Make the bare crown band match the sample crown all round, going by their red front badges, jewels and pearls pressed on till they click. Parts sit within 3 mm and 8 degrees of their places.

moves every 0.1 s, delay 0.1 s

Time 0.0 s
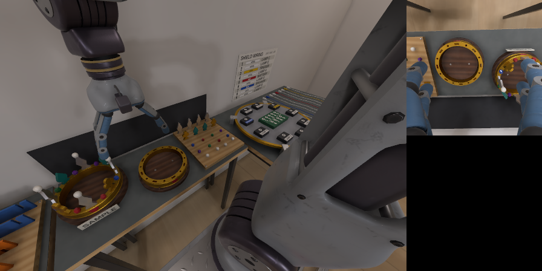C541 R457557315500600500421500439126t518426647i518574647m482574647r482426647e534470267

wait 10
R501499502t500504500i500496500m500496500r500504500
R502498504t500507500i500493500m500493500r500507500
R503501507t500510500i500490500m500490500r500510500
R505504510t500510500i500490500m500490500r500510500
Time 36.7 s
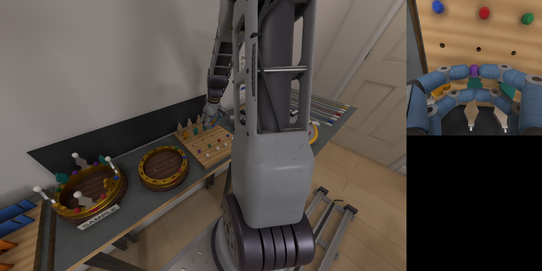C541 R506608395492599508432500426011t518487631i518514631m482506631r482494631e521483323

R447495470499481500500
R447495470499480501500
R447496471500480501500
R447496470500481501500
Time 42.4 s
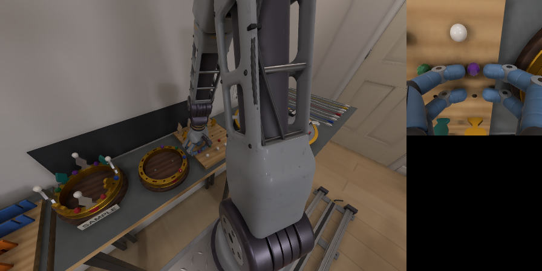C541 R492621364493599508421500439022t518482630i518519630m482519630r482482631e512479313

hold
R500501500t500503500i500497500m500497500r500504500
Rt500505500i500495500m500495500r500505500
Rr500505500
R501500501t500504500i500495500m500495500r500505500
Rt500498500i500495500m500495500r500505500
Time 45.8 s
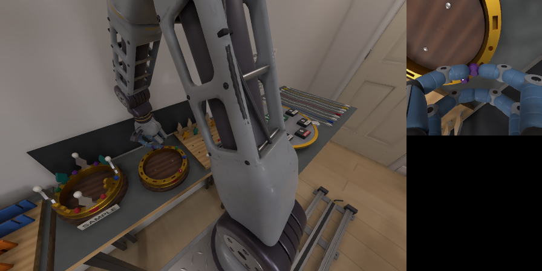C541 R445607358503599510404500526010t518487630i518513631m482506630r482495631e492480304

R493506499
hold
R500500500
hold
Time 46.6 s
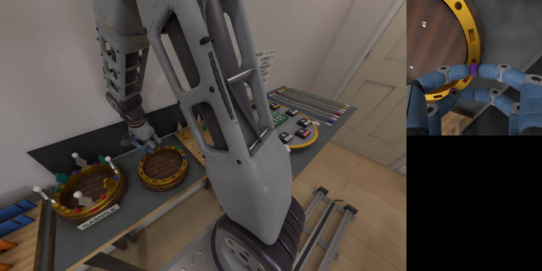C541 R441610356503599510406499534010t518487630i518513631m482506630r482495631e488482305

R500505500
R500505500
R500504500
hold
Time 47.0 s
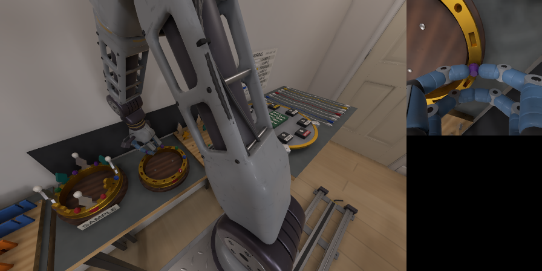C541 R441612355503599510406499534011t518487630i518513631m482506630r482495631e487483306

R500501500
hold
hold
R500502500
R500505500
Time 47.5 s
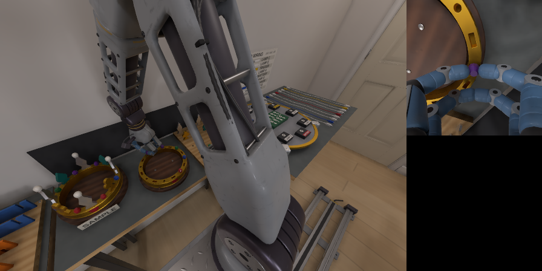C541 R440613355503599510406499534011t518487630i518513631m482506630r482495631e487483306

R500506500
R501505500
hold
R500504500
hold
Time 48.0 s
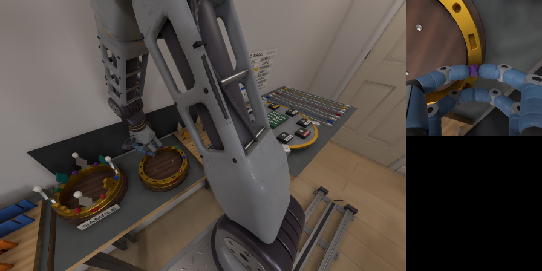C541 R440614355503599510406499534011t518487630i518514630m482506630r482495631e486484307

hold
R501502500t500503499i500494498m500495497r500506497
Rt500501500i500499500m500499500r500501500
R500501500t500499500i500501500m500501500r500499500
R500500500
R500498500t500498500i500501500m500501499r500499499
R500495500t500498500i500501500
R500490500t500495500i500505500m500504500r500495500
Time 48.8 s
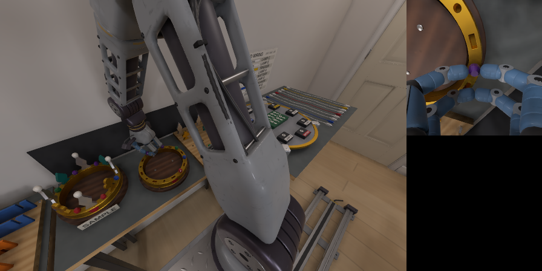C541 R441613355503599510406499534014t518485630i518516630m482508630r482493631e487483306

R502487501t500494500i500506500m500510500r500490500
R513487504500496500500t500497500i500504500r500489500
R527489508500490500500t500500501i500501500
R543493513500482500500i500499500
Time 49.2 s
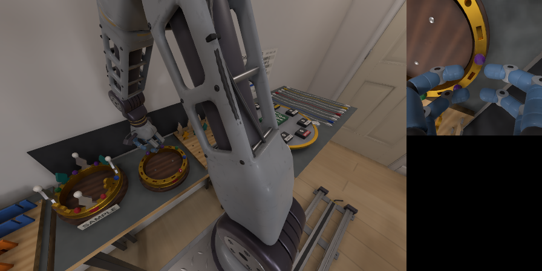C541 R445608356503599510404499530024t518480630i518520630m482516630r482484631e490481304

R555498516500476500500i500498500m500502500
R560501517500473499500
R561502517500472499500
R561502518500471499500
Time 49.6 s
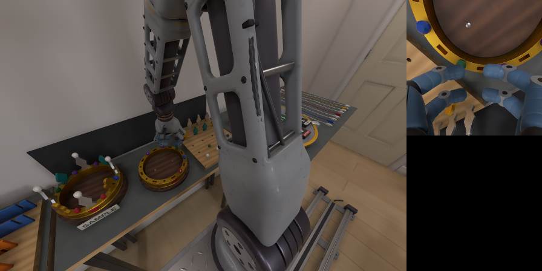C541 R468608363499599510400499494022t518481631i518519630m482518630r482481631e503477304

R561502518500471499500
R561506517500471499500
R558510517501473500500
R546517513501479499500
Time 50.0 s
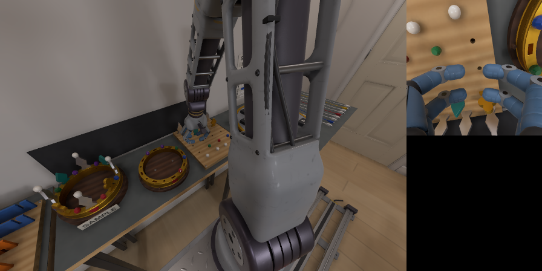C541 R494610371494599509412499453021t518482631i518519630m482519630r482481631e514476306

R532522509500487499500
R516522505500494499500
R505518501
R499513499
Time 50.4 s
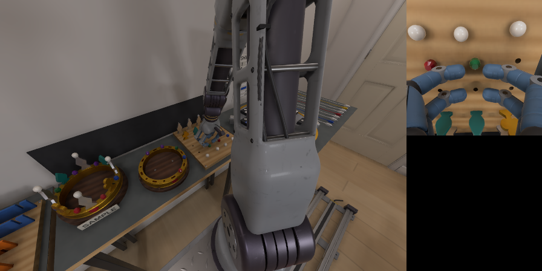C541 R505618374493599508421499439021t518482631i518518630m482519630r482481631e519479315

R499509500
hold
hold
hold
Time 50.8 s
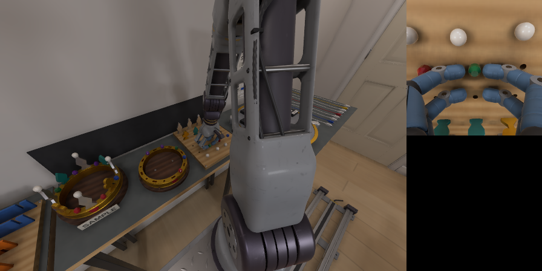C541 R505621374493599508421500439021t518482631i518518630m482519630r482481631e518481318

Rt500504500i500497500m500497500r500504500
Rt500505500i500495500m500495500r500505500
Rt500505500r500505500
Rt500504500i500495500m500495500r500505500
Rt500498500i500501500m500495500r500505500
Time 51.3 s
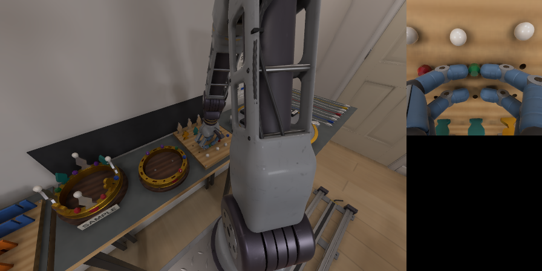C541 R505621374493599508421500439014t518486631i518515631m482515630r482485631e518480318

Ri500501500m500495500r500505500
Rt500498499m500495500r500505500
Rm500495500r500505500
Rm500495500r500505500
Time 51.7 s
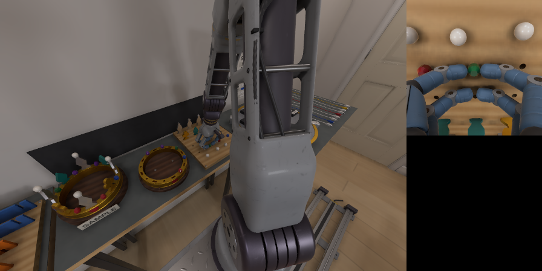C541 R505621374493599508421500439016t518484631i518516631m482510630r482491631e518480318

Rt500502499i500498499m500499499r500502499
Rt500505498i500493497m500496497r500505496
Rt500504500i500497500m500497500r500503499
Rt500501500i500499499m500499499r500502499
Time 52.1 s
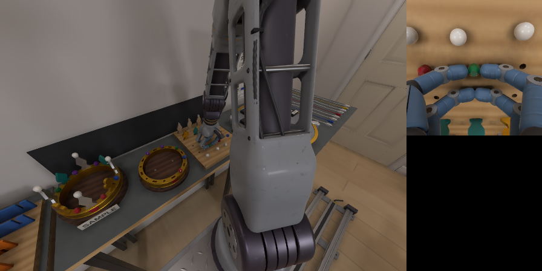C541 R505621374493599508421500439013t518486630i518515630m482507630r482494630e518480318

Rt500503499i500496498m500495498r500505498
Rt500506497i500491495m500491494r500509494
Rt500507496i500490495m500490494r500511493
Rt500507496i500489495m500489494
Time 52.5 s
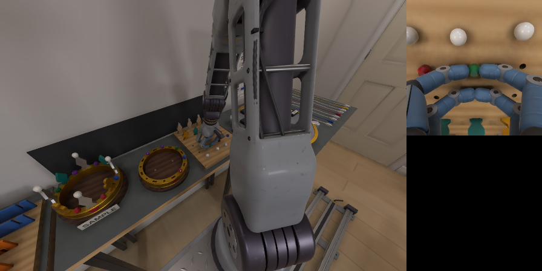C541 R505621374493599508421500439011t518487630i518514630m482506630r482495630e518480318

R500498500t500507497r500511494
R500494500
R500490500
R494486497
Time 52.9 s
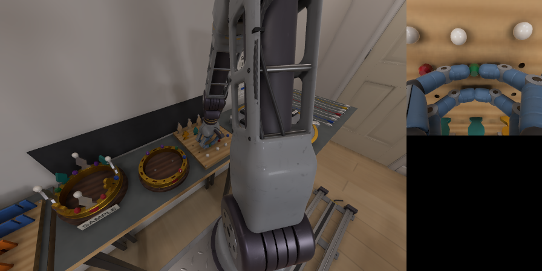C541 R505620374493599508421500439011t518487630i518514630m482506630r482495631e518480317

R484479493
R470478486500502500500
R456482479500504500500
R447488474500505500500
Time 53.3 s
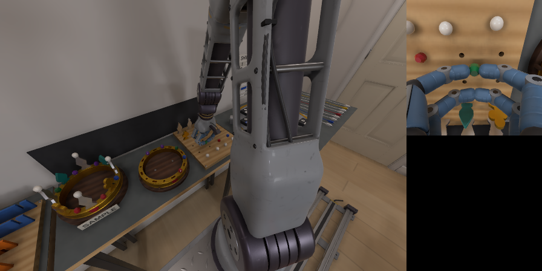C541 R498612370494599508420500440011t518488630i518514631m482506630r482495631e517477309

R444492473500505500500
R443495473499505501500
R442496472499505501500
R442496472500505501500
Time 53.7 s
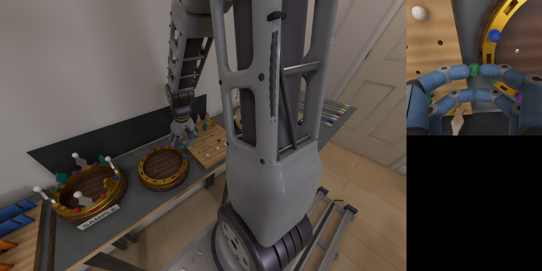C541 R475608359495599509416500446011t518488630i518514631m482506630r482495631e509475301

R443496472500505501500
R443497473499505501500
R443499473499505501500
R451504477499505501500
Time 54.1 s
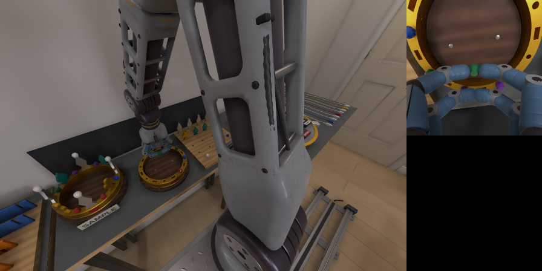C541 R450606347495599510412501453011t518488630i518514631m482506630r482495631e500476297

R465511483
R480512490500501501500
R492506496
hold
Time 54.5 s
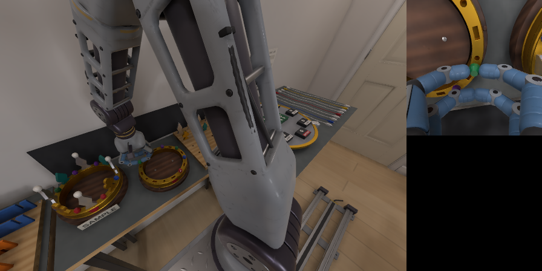C541 R435610340496599510410500457011t518488630i518514631m482506630r482495631e490479297

R500500501
hold
hold
R502501498
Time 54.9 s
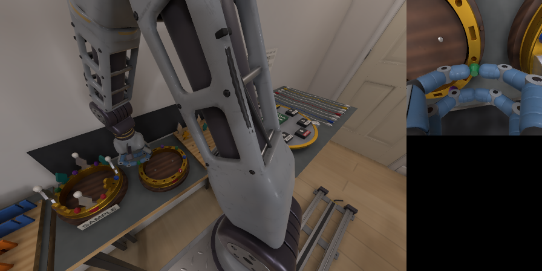C541 R434610340495599510410500457011t518488630i518514631m482506630r482495631e490479297

R503502496
R502503497
R501505499
R501506500
